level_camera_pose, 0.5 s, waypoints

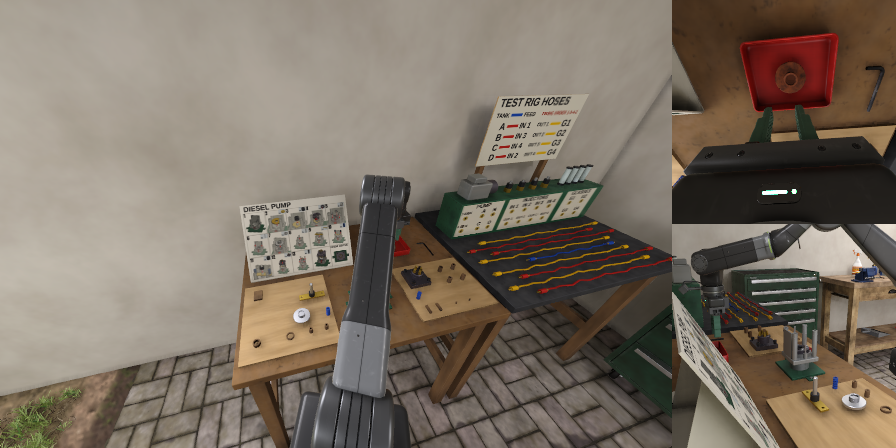R 245 606 812, 0 100 0, 97 0 25, 32. Base. Camera 700, 0 55 84, 100 0 0
R561652453500600500597500525032 B500500500

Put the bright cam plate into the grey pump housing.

R560637428500600500597500525032
